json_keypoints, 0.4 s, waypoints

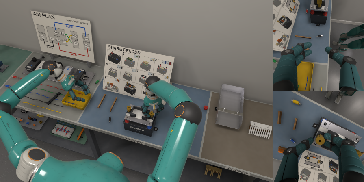R 511 -91 1010, 0 -1 -100, -46 89 -1, 27, tips 0 -22 146, 12 22 147, -12 21 146. L 482 286 1045, 5 -62 -78, -100 -9 1, 37, tips 0 27 145, 12 -27 147, -12 -26 147. Base. Camera -178 -278 2054, 59 23 -77, 33 -94 -3
{"right": {"points": [511.5, -90.3, 1129.6, 522.2, -112.3, 1009.8, 500.8, -70.7, 1009.4], "thumb": [0.0, -22.2, 145.8], "index": [11.5, 22.3, 146.6], "middle": [-11.5, 21.0, 146.2]}, "left": {"points": [475.7, 361.0, 1138.2, 453.6, 283.7, 1044.7, 509.9, 288.6, 1044.4], "thumb": [0.0, 27.1, 145.3], "index": [11.5, -26.7, 146.9], "middle": [-11.5, -26.3, 146.9]}, "base": [0.0, 0.0, 0.000]}

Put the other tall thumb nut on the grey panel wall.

{"right": {"points": [512.0, -87.6, 1129.8, 536.1, -94.0, 1009.9, 488.3, -83.2, 1009.7], "thumb": [0.0, -23.9, 145.8], "middle": [-11.5, 23.1, 146.8]}, "left": {"points": [475.6, 361.4, 1138.1, 453.3, 284.0, 1044.7, 509.9, 288.9, 1044.4], "thumb": [0.0, 28.0, 145.1], "index": [11.5, -26.8, 146.9], "middle": [-11.5, -26.1, 146.9]}}
